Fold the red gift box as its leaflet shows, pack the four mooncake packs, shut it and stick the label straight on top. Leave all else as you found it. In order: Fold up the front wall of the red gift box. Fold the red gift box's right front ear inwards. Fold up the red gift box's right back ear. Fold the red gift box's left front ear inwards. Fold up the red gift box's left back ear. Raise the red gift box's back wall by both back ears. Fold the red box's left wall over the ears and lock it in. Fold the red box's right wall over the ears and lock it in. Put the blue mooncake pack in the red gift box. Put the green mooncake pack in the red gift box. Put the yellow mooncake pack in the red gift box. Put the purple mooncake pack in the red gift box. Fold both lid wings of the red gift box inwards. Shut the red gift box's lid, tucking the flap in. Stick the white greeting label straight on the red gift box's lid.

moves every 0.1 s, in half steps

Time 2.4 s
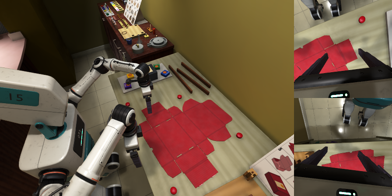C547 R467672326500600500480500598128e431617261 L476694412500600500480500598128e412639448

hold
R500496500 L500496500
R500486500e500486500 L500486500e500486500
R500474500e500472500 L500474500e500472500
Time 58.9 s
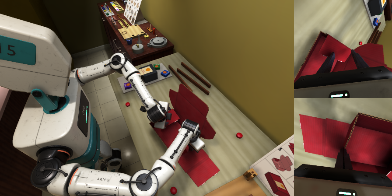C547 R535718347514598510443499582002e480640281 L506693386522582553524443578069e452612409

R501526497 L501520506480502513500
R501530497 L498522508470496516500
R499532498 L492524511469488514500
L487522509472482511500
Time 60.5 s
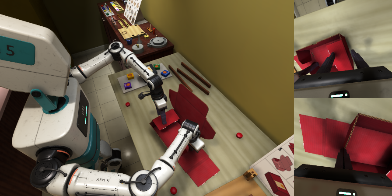C547 R535718347514598511442499582002e480640281 L497701387509598485466517592070e441620451

L485520490472476494500
L484516491476474493500
L482514492480470492500
L480514492485468492500
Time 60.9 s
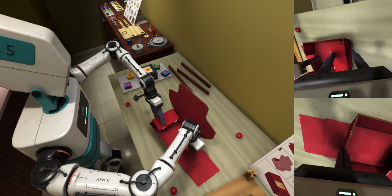C547 R535718347514598511442499582002e480640281 L494703385522593471450536579070e433623461

L481512494486466491500
L479510495486466491500
L480510497487464493500
L481510499491464496500e490502510
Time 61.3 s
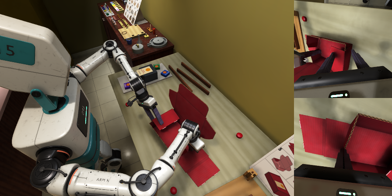C547 R535718347514598511442499582002e480640281 L490704383537588469436548559070e428625466

L484508500495464496500
L486508499496462497500
L486508499496460497500
L487508500496460497500
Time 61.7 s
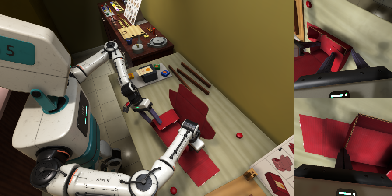C547 R535718347514598511442499582002e480640281 L488704382548585477426553541070e430627465

L487508500497462499500e519534485
L498510501498470501500e518542486
L516512500499484503500e510544490
L522512502499492503500e504530498
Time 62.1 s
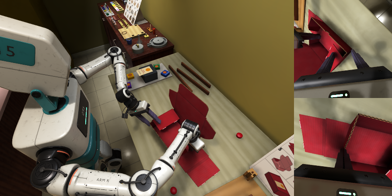C547 R535718347514598511442499582002e480640281 L487704381554583488420556521070e433634462

hold
hold
L509510504500498500500
L507504505497498486500e486528512
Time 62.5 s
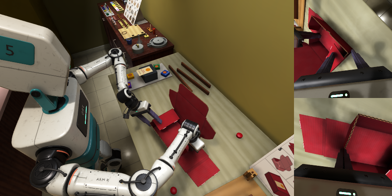C547 R535718347514598511443499582002e480640281 L488704381554583488419556520070e434636461

L505498504493500474500e471550522
L501498502494500480500
hold
hold
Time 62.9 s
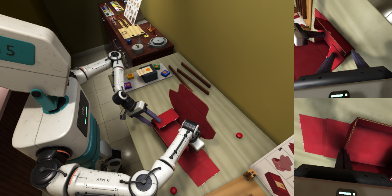C547 R535718347514598511443499582002e480640281 L488703382565575486427566518070e430642464

hold
L505504504502500517500e503504496
L504504507507502530500
L505502504508502536500
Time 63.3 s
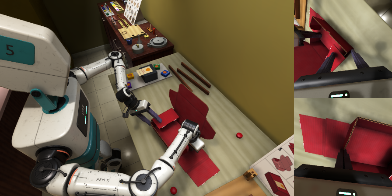C547 R535718347514598511443499582002e480640281 L488703382553584488419555521070e431642463

L505496502509500538500
L504492500509498538500
L506494499509498538500
L511500499508496536500
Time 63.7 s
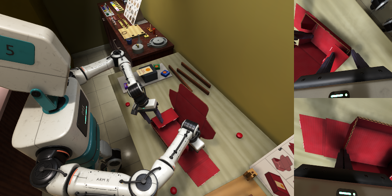C547 R535718347514598511443499582002e480640281 L488701382528596495407528522070e438635456

L513506500508494536500
L513514500507492535500
L514520501506490533500
L516524500502490521500
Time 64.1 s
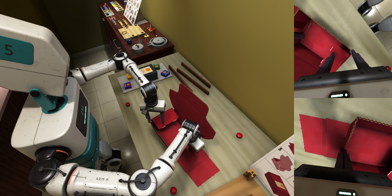C547 R535718347514598511443499582002e480640282 L489701382506600500402506521071e445634445

hold
hold
L510522502496500497500
L507516501493508488500
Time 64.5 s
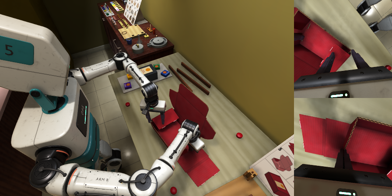C547 R535718347514598511443499582002e480640282 L489701382507600500403507524070e446634445

L504510500492510481500
L502502499493510479500
L503496501493504479500
L505498502494496480500
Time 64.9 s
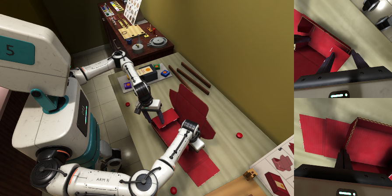C547 R535718347514598511443499582002e480640281 L489701382521598495407522529070e441635452

L509500504495486491500
L512504505499478503500
L511504503500484504500
L510504502
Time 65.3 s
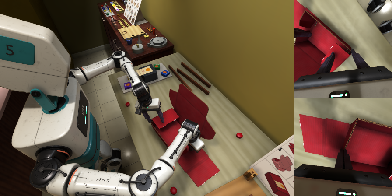C547 R535718347514598511443499582002e480640281 L489701383524597497405524519070e441635453

hold
hold
L507506505500482496500
L506508511500466491500
L505508509498462492500
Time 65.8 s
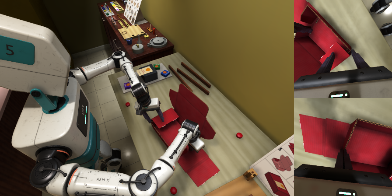C547 R535718347514598511443499582002e480640281 L489701384527596500404527507070e441636453

L508508507499464494500e505500493
L510506502500474496500e508498489
L512504498e505498493
L512504498
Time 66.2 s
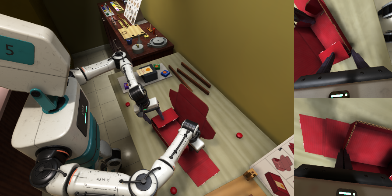C547 R535718347514598511443499582002e480640281 L489701384529596504405530491070e442635451

hold
hold
L515504494497500499500
L519504490496500502500
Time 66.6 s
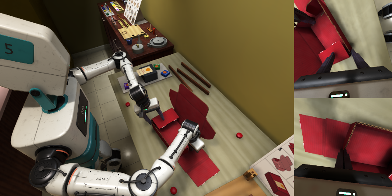C547 R535718347514598511443499582002e480639281 L490701384529596504405529491070e442635450

L519508492496500514500
L515514499497500524500
L513516500495500530500
L512516498494500528500
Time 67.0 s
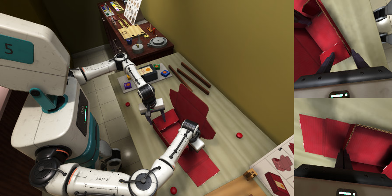C547 R536718347514598511443499582002e480639282 L491702383516599502402516491070e445636446

L512512498497500515500
hold
hold
hold
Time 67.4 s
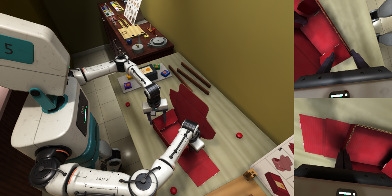C547 R536718347514598511443499582002e480640282 L491703383505600501401505491070e446637444

L511522499496500509500
L509534500497502520500
L502532504499516514500
L495518512500530504500
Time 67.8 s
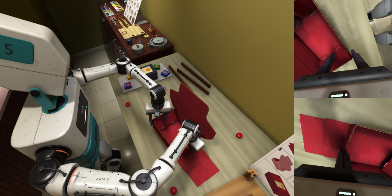C547 R536718347514598511443499582002e480639282 L491706382495600499400495496070e447639441

L493510517500536500500
L495506516501538502500
L500504516502538504500
L503502514502538504500e504488498
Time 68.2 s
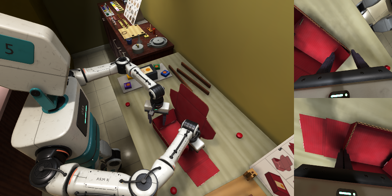C547 R536718347514598511443499583002e480639281 L489707385494600501403494524070e446639443

L506502515502538504500
L508502516502538504500
L508502516505536504500
L508502516505536504500
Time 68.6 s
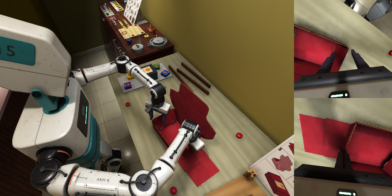C547 R536718347514598511443499583002e480640281 L490707388493600504414492551070e447638442

L508502516504536503500
L511502517504536503500
L513502516505536504500
L513502516505536504500
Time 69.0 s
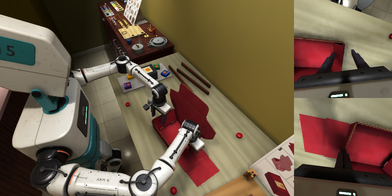C547 R536718347514598511443499583002e480640281 L492706391492599508432489572070e448637441

L513502516506538503500
L515500515506536503500
L516500509509536504500
L519500506509536504500e510488476
